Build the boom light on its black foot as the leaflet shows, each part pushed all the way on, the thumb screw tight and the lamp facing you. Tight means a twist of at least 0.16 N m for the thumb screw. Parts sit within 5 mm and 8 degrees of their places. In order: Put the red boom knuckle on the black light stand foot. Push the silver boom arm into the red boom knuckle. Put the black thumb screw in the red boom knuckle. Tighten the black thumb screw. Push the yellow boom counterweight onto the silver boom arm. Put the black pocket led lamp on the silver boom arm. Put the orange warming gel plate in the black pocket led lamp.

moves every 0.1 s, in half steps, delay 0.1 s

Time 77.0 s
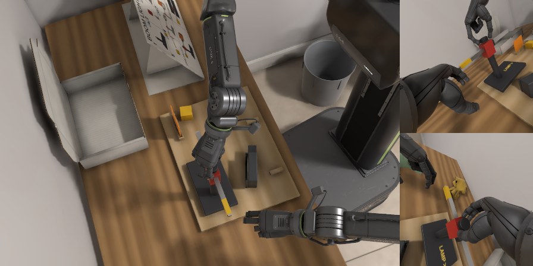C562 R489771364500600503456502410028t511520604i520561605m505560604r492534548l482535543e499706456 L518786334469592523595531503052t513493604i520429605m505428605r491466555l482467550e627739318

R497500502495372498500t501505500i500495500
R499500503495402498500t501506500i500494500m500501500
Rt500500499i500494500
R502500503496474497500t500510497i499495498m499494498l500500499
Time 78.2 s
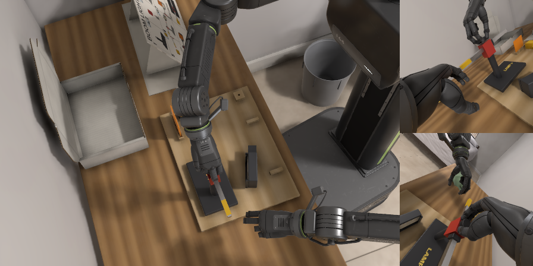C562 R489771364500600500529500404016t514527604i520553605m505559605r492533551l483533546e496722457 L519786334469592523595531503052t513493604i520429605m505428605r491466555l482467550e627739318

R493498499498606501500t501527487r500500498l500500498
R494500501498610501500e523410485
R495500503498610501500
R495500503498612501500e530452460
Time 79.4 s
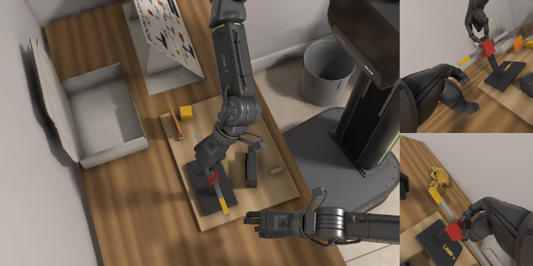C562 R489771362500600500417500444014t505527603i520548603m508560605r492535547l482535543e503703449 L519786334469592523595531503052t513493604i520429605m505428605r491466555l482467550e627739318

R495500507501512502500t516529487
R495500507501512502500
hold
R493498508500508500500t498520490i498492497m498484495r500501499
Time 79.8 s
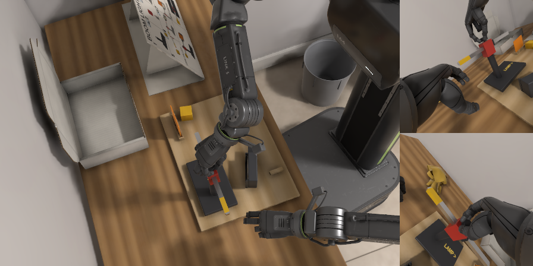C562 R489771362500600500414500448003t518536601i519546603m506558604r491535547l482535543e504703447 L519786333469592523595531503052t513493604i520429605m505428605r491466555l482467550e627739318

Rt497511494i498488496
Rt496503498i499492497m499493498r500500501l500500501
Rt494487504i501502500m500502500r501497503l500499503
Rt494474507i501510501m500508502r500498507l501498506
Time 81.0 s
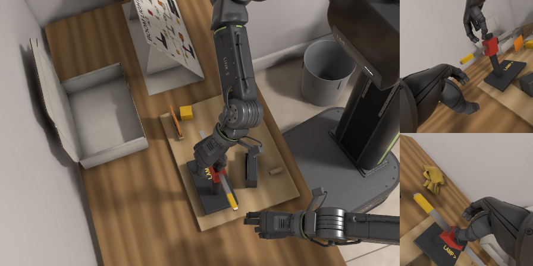C562 R488770362500600500412500452037t518512604i520561605m505562605r492534555l482532549e504703447 L519786333469592524595531503052t513493604i520429605m505428605r491466555l482467550e627739318

Rt502511501
Rt507519502
Rt508517501
hold
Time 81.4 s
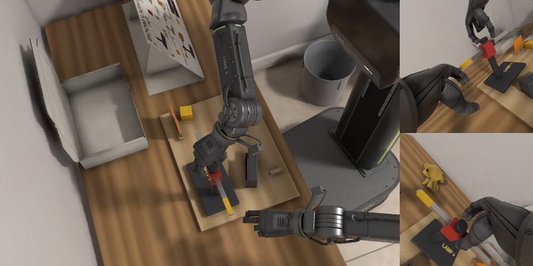C562 R488771363500600500413500451041t508508605i520561605m505562605r492534555l482532550e504703447 L518786334469592523595531503052t513493604i520429605m505428605r491466555l482467550e627739318

hold
Rt501502500
hold
Rt501502500
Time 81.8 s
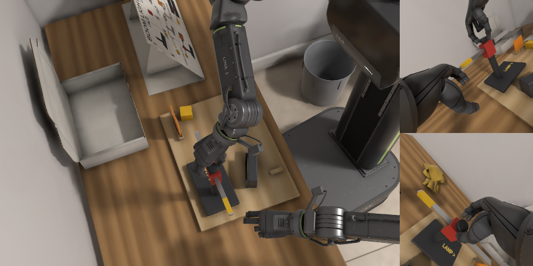C562 R488771363500600500413500451033t512516604i520561605m505562605r492534555l482532550e504703447 L519786334469592523595531503052t513493604i520429605m505428605r491466555l482467550e627739318

hold
R499500503t501502500
hold
Rt501502500
hold
Rt500503500
hold
R500484504500502500500t500497500i500505500m500505500
R500456509500508500500t500491500i500510500m500510500e506476503
R502440533501520497500t500490499e505458518
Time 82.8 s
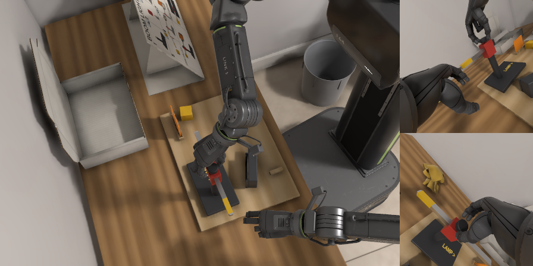C562 R488770363500600500413500451034t513516605i520563605m505563605r492534555l482532550e504703447 L519786334469592523595531503052t513493604i520429605m505428605r491466555l482467550e627739318

R506446577502542495500
R506470616502560492500t500497500
R500498635504574491500e497452552
R491518636503582489500t500501500e499462544
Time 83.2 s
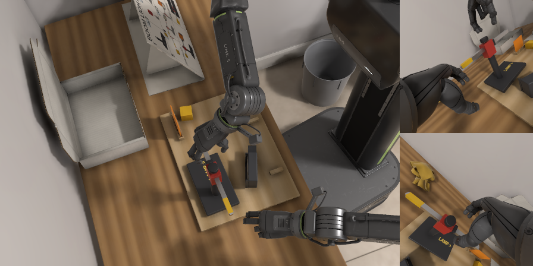C562 R488763371502600500405502468052t513506604i520571605m505572605r492534555l482532550e504696453 L519786334469592524595531503052t513493604i520429605m505428605r491466555l482467550e627739318

R485532628503586489500t500501500e502468533
R481540621502588487500e501478527
R476544617500588488500e500484521
R471548612500588488500e499488519
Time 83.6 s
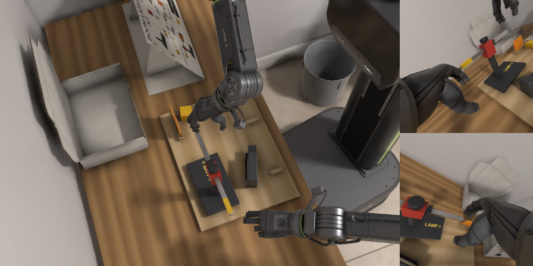C562 R487767391508600498401508512052t513507604i520571605m505572605r492534555l482532550e504690459 L519786334469592523595531503052t513493604i520429605m505428605r491466555l482467550e627739318

R467550608499588489500e490502524
R463552606497588490500e480518530
R459556603495588491500e473530538
R456562601493588492500e469540543
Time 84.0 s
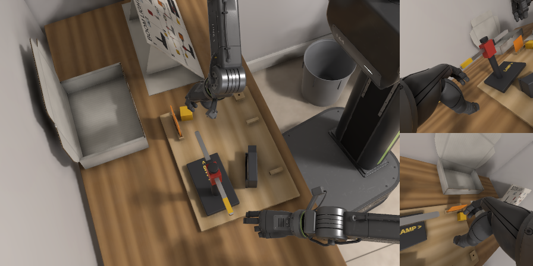C562 R482774408512599492418515556052t513507604i520571605m505572605r492534555l482532550e503689464 L519786334469592523595531503052t513493604i520429605m505428605r491466555l482467550e627739318

R450568599493586492500e468548545
R445578595492584493500e467558544
R438594590491584496500e466572537
R443606573492574498500e467586528
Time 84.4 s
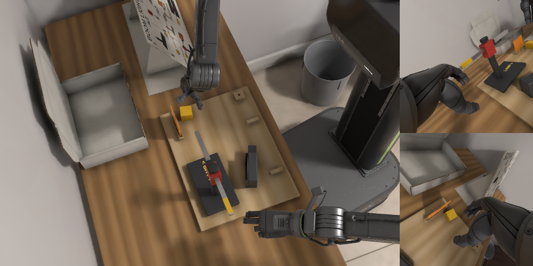C562 R474785423510598482453521586052t513507604i520571605m505572605r492534555l482532550e498696471 L519786334469592523595531503052t513493604i520429605m505428605r491466555l482467550e627739318

R456610545495556498500
R475594521496536500500
R491560505
R498528501498508501500
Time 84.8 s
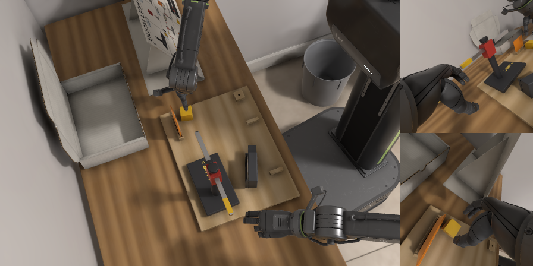C562 R466801431505597476486524596052t513507604i520571605m505572605r492534555l482532550e493709474 L518786334469592523595531503052t513493604i520429605m505428605r491466555l482467550e627739318

hold
hold
hold
hold
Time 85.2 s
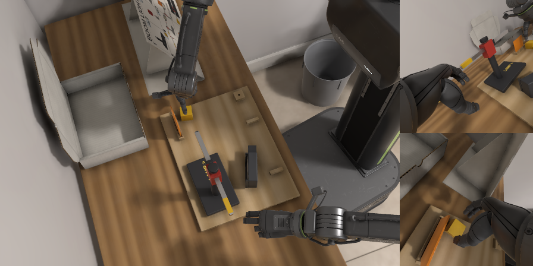C562 R465805431504597475489525596052t513507604i520571605m505572605r492534555l482532550e493712473 L519786334469592523595531503052t513493604i520429605m505428605r491466555l482467550e627739318

R503516496t500503500i500498500m500499500
R505534493t500508500i500496500m500496499r500500499l500501499
R505548488498498501500t500505500i500495500m500495500r500500501l500501500
R505550488t500504500i500495500m500495500r500500501
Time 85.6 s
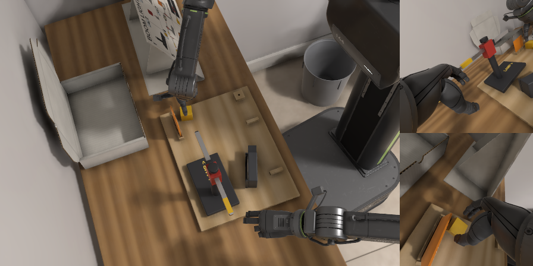C562 R466808430504597475489525596045t513512604i520569605m505569605r492534555l482533550e493713472 L519786334469592523595531503052t513493604i520429605m505428605r491466555l482467550e627739318

R504538491t500504500i500495500m500495500l500500501
Ri500495500m500495500
Rt500504500i500495500m500495500
Rt500504500i499500500m500495500r500500499
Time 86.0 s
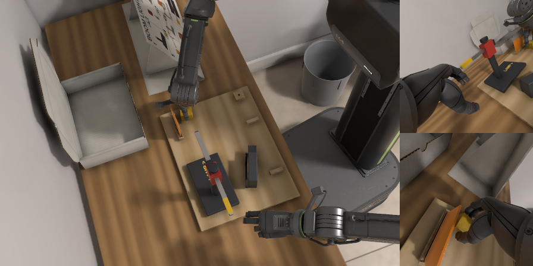C562 R466814429504597475489526596035t513516604i520563605m505563605r492534556l482533550e492718470 L518786334469592523595531503052t513493604i520429605m505428605r491466555l482467550e627739318

Rt500504500i500501500m500501500
Rt500507499i500496500m500497499l501500499
Rt501515497i499491499m500492498r500500498l501500498
Rt502521494i499488498m500488497r500500497
R504496503500498500500l500500498
R514478501500492500500t502522493i499487497m499488496r500500498l500500498
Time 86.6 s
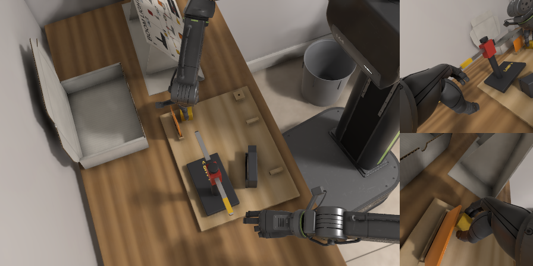C562 R466814429503597475488525596030t513519604i520562605m506562605r492534553l482533548e492718470 L519786334469592523595531503052t513493604i520429605m505428605r491466555l482467550e627739318

R531458499500484500500r500500498e504460503
R561448494503466501500m499487496r500500498l501500498
R588448490504450503500
R605462482505438502500r500500498l500500498
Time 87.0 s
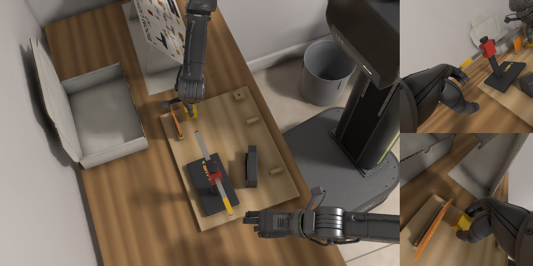C562 R472809428506597476478525594030t513519604i520562605m505561605r492533551l483533546e493713470 L518786334469592523595531503052t513493604i520429605m505428605r491466555l482467550e627739318

R608474472505432502500
R601492455505430502500
R588506439504430503500m500488496r500501498l500501498
R561528436504438503500e511528439
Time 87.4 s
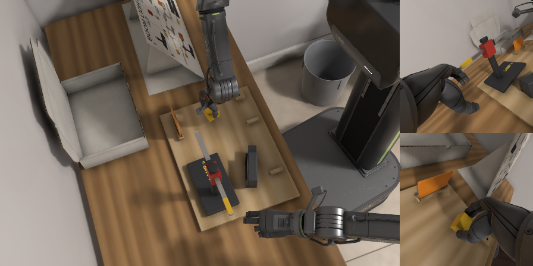C562 R488805423512598482445521580030t513519604i520561605m505561605r492533549l482533545e495706467 L519786334469592523595531503052t513493604i520429605m505428605r491466555l482467550e627739318

R534544442501450502500e506550449
R515546462500468500500e498558471
R505538481t501521494r499501499l500501500e496546489
R502522495e496530497
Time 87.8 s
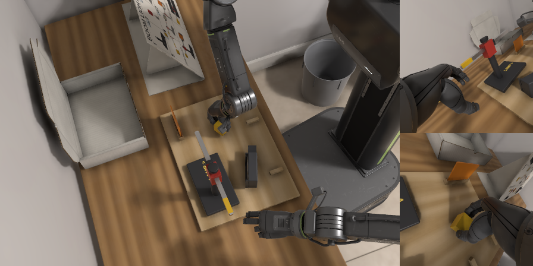C562 R494812414515598487425520564030t513519604i520561605m506561605r492534548l482534543e497711458 L519786334469592523595531503052t513493604i520429605m505428605r491466555l482467550e627739318

R500510500498498501500e497520499
hold
hold
hold
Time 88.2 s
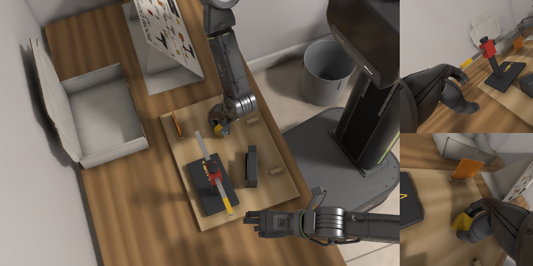C562 R494814413515598487424520562030t513519604i520561605m506561605r491535547l482535543e496715458 L519786334469592523595531503052t513493604i520429605m505428605r491466555l482467550e627739318

hold
R500498504500500500500t501511498i499494499m500494499
Rt501500500i500501500m500499500
Rt500499500m500501500
Rt500499500i500502500m500502500
R501500502t500499500i500502500m500502500
Rt500498500i500503500m500503500
Rt500494500i500504500m500504500r500499503l500499502
Rt500495500
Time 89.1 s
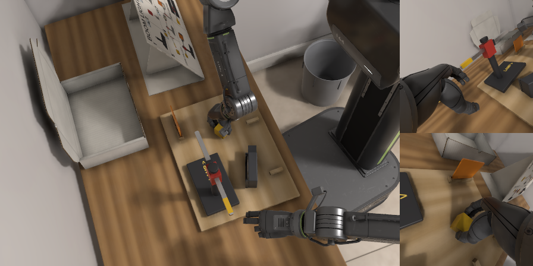C562 R494814413515598487424520562036t513516604i520564606m506565606r491535547l482535543e496715458 L519786334469592523595531503052t513493604i520429605m505428605r491466555l482467550e627739318

Rt500497500r500499506l501498504
Rl500500503
R498482505t500496500i500504500m500504500l500500503 L498498524497502499500
R493454508500498500500r500500502 L490500560494508497500
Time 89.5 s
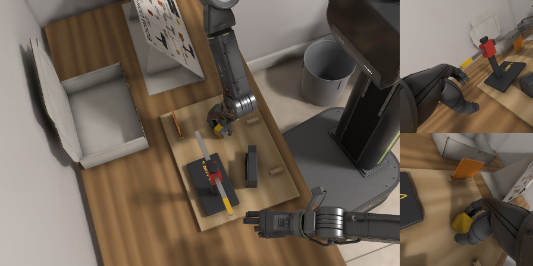C562 R494814413515598487424520562044t513511605i520567606m506568606r491534553l482533547e496715458 L519786334469592523595531503052t513493604i520429605m505428605r491466555l482467550e627739318

R487420519501484506500r500500502 L481502605487516498500
R478394531502462515500l500500501e505412550 L475502643480524497500
R472386543500440525500t500499500e510398568 L468504667476530498500e415532508
R469390552499426531500e512402587 L467504679470536501500e396536515
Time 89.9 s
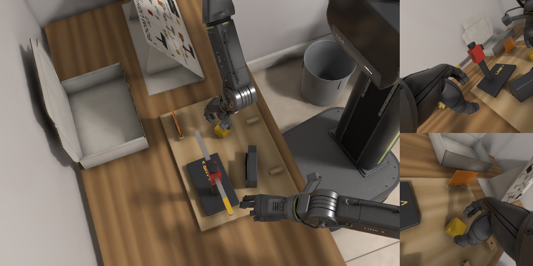C562 R492804415513598488419517557051t513508605i520571606m506571606r491534555l481534549e496708463 L516787346472594520595529495052t513493604i520429605m505428605r491466555l482467550e622741318

R468400557495420532500e503436624 L465508683469538501500
R469410559493418532500l501499500e497476662 L465510683466542505500
R467416560487416530500e499516702 L462514682467542507500
R465420563483416530500e515550732 L462520682468542509500
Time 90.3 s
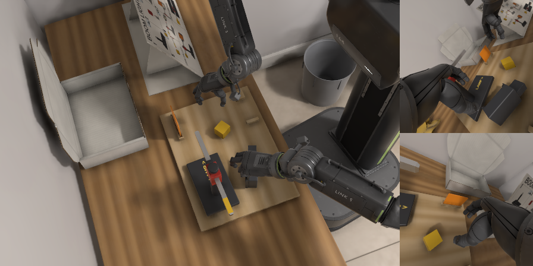C562 R486788424501599490402503518051t513507605i520571606m506571606r491534555l482534549e497695481 L511788374475596510592527471052t513493604i520429605m505428605r491466555l482467550e605747322

R459420569480416530500l500500501e544582755 L459532677469540510500
R452422578476416527500e581610759 L458548670472536511500
R449450568477424524500e589618712 L456566642478530510500
R453498543479440521500e565602633 L458582597484522509500
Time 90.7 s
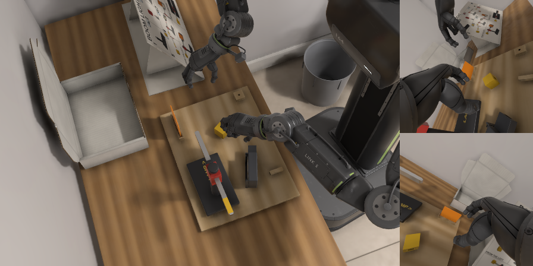C562 R480775433494598479404488473051t513507605i520571606m506571606r491534555l482533550e502705519 L504793401472596499582524447052t513493604i520429605m505428605r491466555l482467550e584754332

R465532520485460515500e533576559 L468578553491514505500
R480534505 L481554520
hold
R498506501
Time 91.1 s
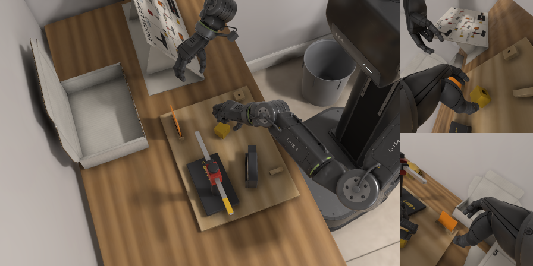C562 R473776438493595468417477450051t513507605i520571606m506571606r491534555l482533550e509718535 L497805414469595495575522438052t513493604i520429605m505428605r491466555l482467550e575761343

hold
hold
hold
hold
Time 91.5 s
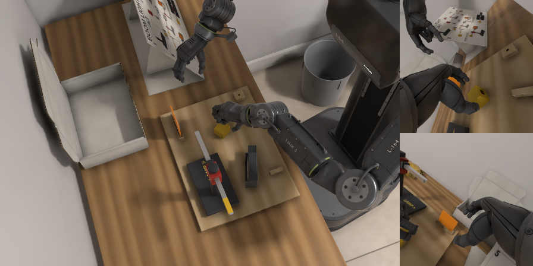C562 R473777438493594467417476449051t513507605i520571606m506571606r491534555l482533550e510719535 L497806414468595495575522437052t513493604i520429605m505428605r491466555l482467550e575761343

hold
R504498495 L503500496
L504500495
hold
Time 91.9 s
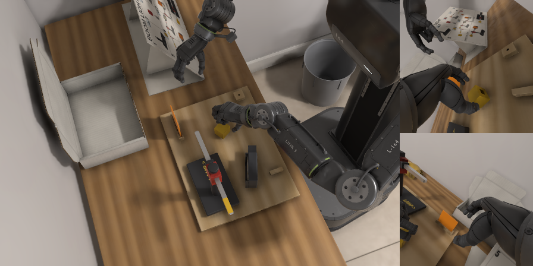C562 R473777438493594467417476449051t513507605i520571606m506571606r491534555l482533550e510719535 L497806414468595495575522438052t513493604i520429605m505428605r491466555l482467550e575761343

L503498498
hold
hold
L496514497t500499500i500501500m500502500
L489530497501498502500t500496500i500503500m500503500
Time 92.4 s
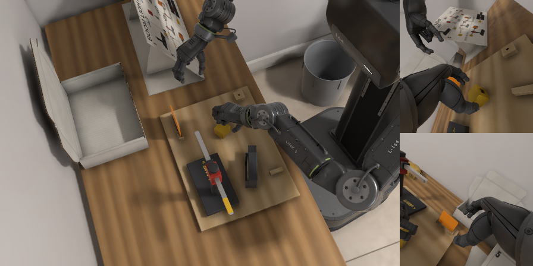C562 R473777438493594467417476449051t513507605i520571606m506571606r491534555l482533550e509719535 L497806414468595495575522438052t513493604i520429605m505428605r491466555l482467550e575761343

L485544497t500494500i500505500m500505500
L485546497501496502500t500494500i500505500m500505500
L490534499t500495500i500505500m500505500
Lt500496500i500505500m500505500
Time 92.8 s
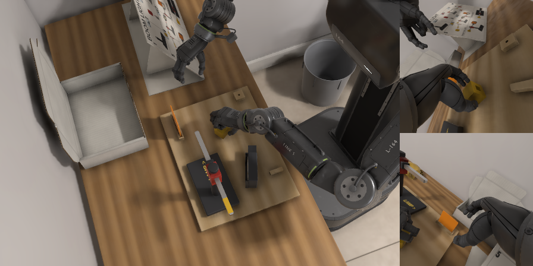C562 R473777438493594467417476449051t513507605i520571606m506571606r491534555l482533550e509719535 L495812413468595495576523439041t513487604i520434605m505434605r491466555l482467550e575764345

Lt500496500i500505500m500505500
L502500499i500505500m500505500
Lt500502500i500505500m500505500
Lt500502500i500505500m500501500
Lt500494499i500502499m500502499
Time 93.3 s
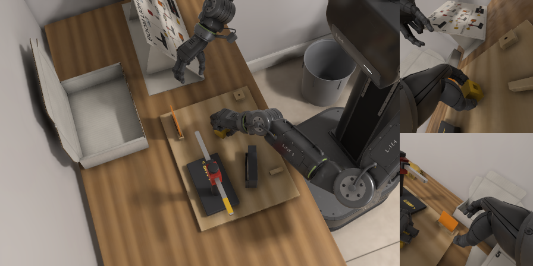C562 R473777438493594467417476449051t513507605i520571606m506571606r491534555l482533550e509719535 L494814413468594495576523439033t513486604i520440606m505440606r491466555l482467550e575766346

Lt501485497i499506498m500506497r500500498l500500498
R503496494t500503500i500498500m500497500 L503496498t502477494i499509497m500510496
R507488471500502496500t500508500i500492500m500495500e481494479 L507474496500498500500i498511497m500511496r500500498l501500498
R509476442501504493500t500505500i500495500m500495500e462484448 L513448490500496500500t502478495r500500498l501499498
R513462405499506487500t500504500i500495500m500494500e443468410 L534418472500488500500m499511497r500500498
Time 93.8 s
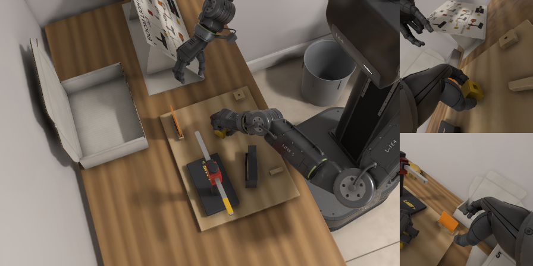C562 R473777437493594467417476449046t513510605i520568606m506569606r491534555l482533550e509719534 L494813413468595495576523439030t513483604i520441605m506441605r492466553l482467548e576765346

R515454379499510482500t500504500i500496500m500495500e435452385 L558402449500478500500r500500498l500500498
R518450361499512478500 L578400422499468498500t501478494r500500498l500500498
R522452355501514477500m500497499 L588404403497462499500
R523460352500514475500t501510498i499494499m499494498r500500498l501500499 L585414386497456499500r500500498l500500498e581462432
